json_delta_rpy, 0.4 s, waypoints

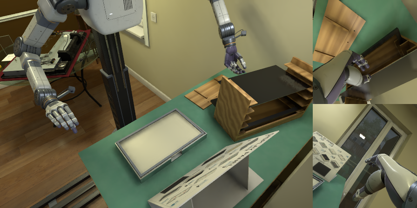R 418 -420 227, 82 7 -57, 57 5 82, 96, tips 15 -12 123, 21 106 124, 4 106 125, -13 107 122, -28 104 102. L 567 419 187, 93 -29 -21, 20 -6 98, 17, tips 15 -31 125, 24 -63 125, 6 -63 125, -10 -40 66, -21 -39 59. Base. Camera 993 -454 763, -60 43 -68, 62 79 -5

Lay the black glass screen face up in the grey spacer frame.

{"right": {"position": {"x": 0.3, "y": -0.2, "z": -0.2}, "thumb": {"thumb_x": -0.1, "thumb_y": 0.1, "thumb_z": 0.0}, "ring": {"ring_x": 0.0, "ring_y": -0.1, "ring_z": 0.0}, "little": {"little_x": 0.0, "little_y": -0.1, "little_z": 0.0}}, "left": {"position": {"x": 49.9, "y": -16.1, "z": 1.3}, "rotation": {"roll": -0.4, "pitch": -0.6, "yaw": 0.5}, "grip": 0.17, "thumb": {"thumb_x": 0.0, "thumb_y": -0.2, "thumb_z": 0.1}, "index": {"index_x": -0.1, "index_y": -0.5, "index_z": 0.2}, "middle": {"middle_x": 0.0, "middle_y": -0.2, "middle_z": 0.1}, "ring": {"ring_x": 0.0, "ring_y": 0.0, "ring_z": 0.1}, "little": {"little_x": -0.2, "little_y": 0.6, "little_z": 0.0}}, "base": {"forward": 0.0, "left": 0.1, "turn_left": 0.0}}
